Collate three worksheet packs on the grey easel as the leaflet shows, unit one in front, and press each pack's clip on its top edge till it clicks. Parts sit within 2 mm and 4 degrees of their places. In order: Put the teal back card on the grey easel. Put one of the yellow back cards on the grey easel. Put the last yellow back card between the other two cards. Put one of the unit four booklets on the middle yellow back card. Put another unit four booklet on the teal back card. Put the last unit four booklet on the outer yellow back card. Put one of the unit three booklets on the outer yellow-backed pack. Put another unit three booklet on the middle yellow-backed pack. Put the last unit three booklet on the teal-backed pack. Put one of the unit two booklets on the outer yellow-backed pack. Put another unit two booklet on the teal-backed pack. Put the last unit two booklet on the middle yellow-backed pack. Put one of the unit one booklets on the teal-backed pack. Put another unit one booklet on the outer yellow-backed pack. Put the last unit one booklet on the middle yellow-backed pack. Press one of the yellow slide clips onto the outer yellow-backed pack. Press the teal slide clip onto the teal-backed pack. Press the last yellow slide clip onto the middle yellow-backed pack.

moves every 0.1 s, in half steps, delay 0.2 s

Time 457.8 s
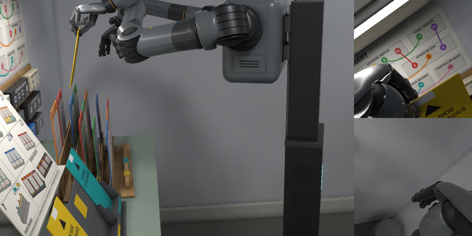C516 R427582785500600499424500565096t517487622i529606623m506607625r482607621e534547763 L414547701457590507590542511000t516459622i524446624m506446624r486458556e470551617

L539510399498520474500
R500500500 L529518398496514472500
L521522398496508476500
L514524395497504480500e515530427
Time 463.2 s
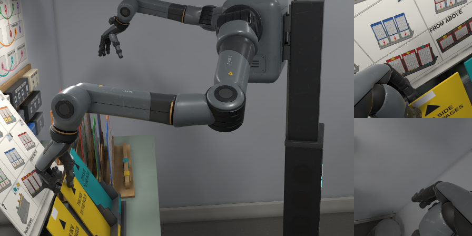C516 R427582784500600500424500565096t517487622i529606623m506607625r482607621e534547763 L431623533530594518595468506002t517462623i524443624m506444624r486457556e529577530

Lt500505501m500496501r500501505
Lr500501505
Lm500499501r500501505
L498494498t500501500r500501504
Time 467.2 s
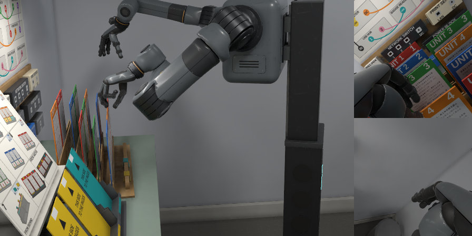C516 R427582784500600500424500565096t517487622i529606623m506607625r482607621e534547763 L439609675475597496596525513014t516469623i525438624m506438625r487460567e483586590

hold
L500500500
hold
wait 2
L498506498
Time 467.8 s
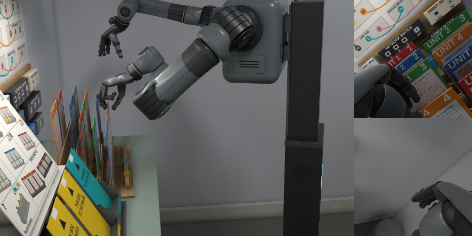C516 R427582784500600499424500565096t517487622i529606623m506607625r482607621e534547763 L438610676475597496596525513014t516469623i525438624m506438625r487460567e483587591

L495514497
L495528495
L497536496502500500500
L500532498
L500520498
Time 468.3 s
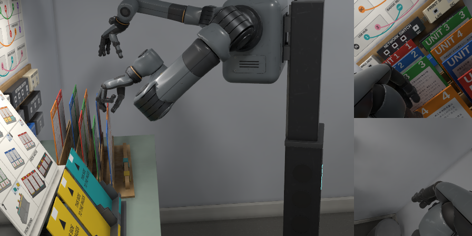C516 R427582784500600499424500565096t517487622i529606623m506607625r482607621e534547763 L438613675475597496596525513014t516469623i525438624m506438625r487460567e484587590

L500510500
hold
hold
hold
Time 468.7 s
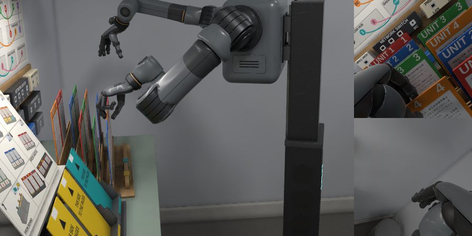C516 R427582784500600500424500565096t517487622i529606623m506607625r482607621e534547763 L437618675475597497596525514014t516469623i525438624m506438625r487460567e485589590

Lt500495500i500504500m500505500
hold
Li500504500m500506500
Lt500496500i500504500m500506500
Lt500496500i500504500m500506500
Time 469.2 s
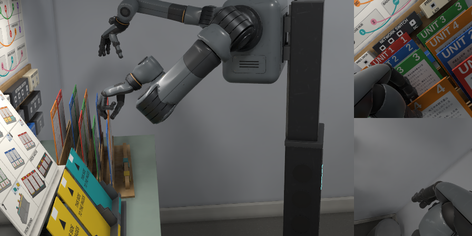C516 R427582784500600500424500565096t517487622i529606623m506607625r482607621e534547763 L437619675475597497596525514006t516464623i525441624m506443625r487460567e485589590

Lt500496500i500504500
Lt500501500i500504500m500500499
Lt501493498i500502499m500505497
Lt503480492i499508496m500511494r500500497
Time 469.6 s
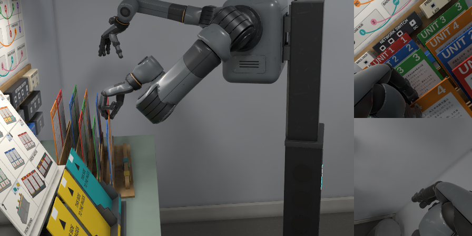C516 R427582784500600500424500565096t517487622i529606623m506607625r482607621e534547763 L437618675475597497596525514001t516463624i524445625m506446626r487460567e485589590

Lt505468484i499513493m500517491
Lt505466482i499515493m500518490r500500497
Lr500500497
L502494500t505468483i499515493m500518489r500500497
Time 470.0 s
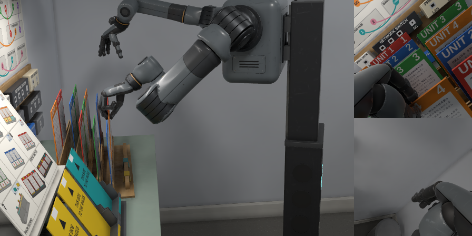C516 R427582784500600499424500565096t517487622i529606623m506607625r482607621e534547763 L437619675476597497596525514000t516460623i524446624m506447625r487460564e485589590

L502486500r500500497
L500472500500498498500r500500497e490488504
L500456502499498496500
L498440502501500494500r500499497
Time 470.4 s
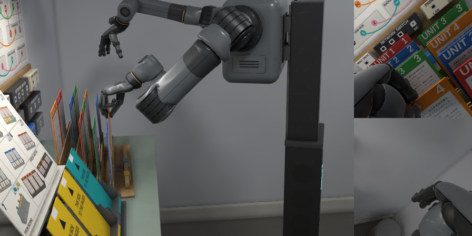C516 R427582784500600500424500565096t517487622i529606623m506607625r482607621e534547763 L437616675476597497596524514000t516460623i524446624m506447625r487460560e484588590

L494426501500502490500
L488414498500506488500
L481404497500514490500i499516493r500499499e470462505
L481398495500520490500e469458497
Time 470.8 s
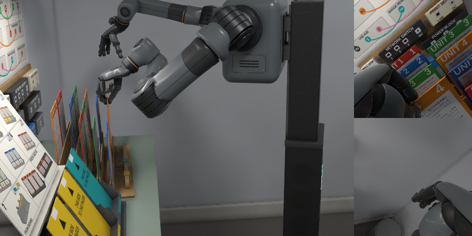C516 R427582784500600499424500565096t517487622i529606623m506607625r482607621e534547763 L436600675483599498598517512000t516460623i524446624m506447625r487459557e481584592

L484396490499524492500e473458494
L487398484499526492500e476462490
L492400473499526492500e479464483
L497412456499524492500
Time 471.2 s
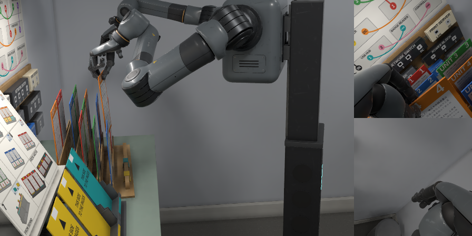C516 R427582784500600499424500565096t517487622i529606623m506607625r482607621e534547763 L433580673488599500599511497000t516460623i524446624m506447625r487458557e476577591

L498428436498520490500e489470453
L500450419498512488500e490456423
L499466405498504490500e499446399
L498478397499498492500e514444384
